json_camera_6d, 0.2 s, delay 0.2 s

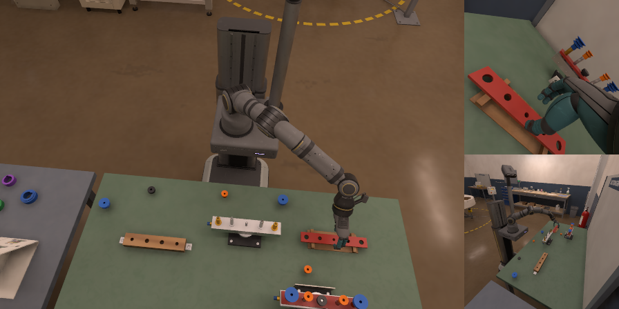R 368 289 1070, -1 55 84, -9 83 -55, 44, tips 13 13 104, 18 68 105, 3 70 105. Base. Camera 1109, 1 -54 -84
{"arm": {"position": [0.368, 0.289, 1.070], "rotation": [0.996, 0.084, -0.038, -0.091, 0.833, -0.546], "gripper": 0.044, "thumb": [0.013, 0.013, 0.104], "index": [0.018, 0.068, 0.105], "middle": [0.003, 0.070, 0.105]}, "base": [0.000, 0.000, 0.000]}

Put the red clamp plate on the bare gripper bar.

{"arm": {"position": [0.367, 0.302, 1.089], "rotation": [0.996, 0.084, -0.038, -0.091, 0.832, -0.547], "gripper": 0.045, "thumb": [0.013, 0.012, 0.104], "index": [0.018, 0.067, 0.105], "middle": [0.003, 0.067, 0.105]}, "base": [0.000, 0.000, -0.001]}
